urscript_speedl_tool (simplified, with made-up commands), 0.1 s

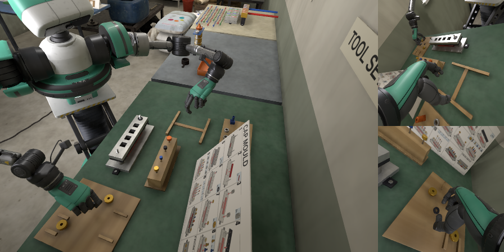R -304 670 312, 0 100 0, 95 0 -31, 18, tips 17 23 107, 17 70 108, 6 43 74, -10 40 66, -21 39 59. L 55 567 708, 0 100 1, 80 0 60, 63, tips 15 -8 125, 23 -85 126, 6 -86 126, -10 -40 66, -21 -39 59. Base. Camera 702, 3 70 72, 100 -4 0

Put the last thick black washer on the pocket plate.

right: speedl(in_tool([0.004, 0.002, 0.032, 0.00, 0.00, 0.00]), a=5)
right: rq_move(206)
right: set_thumb([0.000, 0.000, 0.000])
right: set_index([0.000, 0.000, 0.000])
right: set_middle([0.000, 0.000, 0.000])
right: set_ring([0.000, 0.000, 0.000])
right: set_little([0.000, 0.000, 0.000])
left: speedl(in_tool([0.000, 0.000, 0.000, 0.00, 0.00, 0.00]), a=5)
left: rq_move(89)
left: set_thumb([0.000, 0.000, 0.000])
left: set_index([0.000, 0.000, 0.000])
left: set_middle([0.000, 0.000, 0.000])
left: set_ring([0.000, 0.000, 0.000])
left: set_little([0.000, 0.000, 0.000])
set_base([0.000, 0.000, 0.00])
